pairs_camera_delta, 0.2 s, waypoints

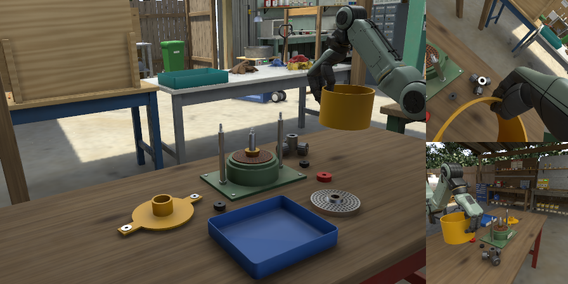R 373 -141 1176, 19 98 11, -55 1 84, 0, tips 20 46 148, 29 64 150, 5 65 149, -16 60 146. Camera 459, -4 -95 -32

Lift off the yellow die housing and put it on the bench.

position x=+36 y=+35 z=+4 rotation rx=-1.2 ry=+0.4 rz=-1.0 thumb thumb_x=+3 thumb_y=+36 thumb_z=-18 index index_x=-3 index_y=-22 index_z=-11 middle middle_x=+1 middle_y=-11 middle_z=-5 ring ring_x=+1 ring_y=-5 ring_z=-3
